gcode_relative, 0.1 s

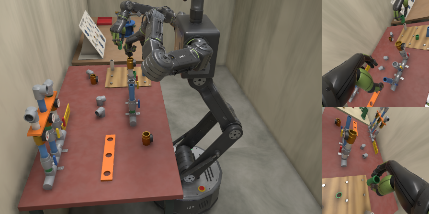R 409 -321 1049, 1 1 -100, 58 82 2, 18, tips 15 32 123, 24 64 125, 6 65 125, -10 42 56, -22 42 51. L 314 96 1150, 0 0 -100, -84 55 0, 57, tips 15 -11 124, 23 -83 126, 6 -83 125, -10 -40 66, -21 -39 59. Base. Camera 331 1327 1702, -9 -82 -57, -100 10 2

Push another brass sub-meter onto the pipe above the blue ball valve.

T1 G91 G1 X-3.4 Y20.5 Z12.6 A0.3 B-0.4 C0.7 S2.4
T1 M100 (thumb) -0.5 -1.2 1.1
T2 G91 G1 X-3.6 Y21.8 Z-7.4 A-0.1 B-0.2 C-3.1 S56.9
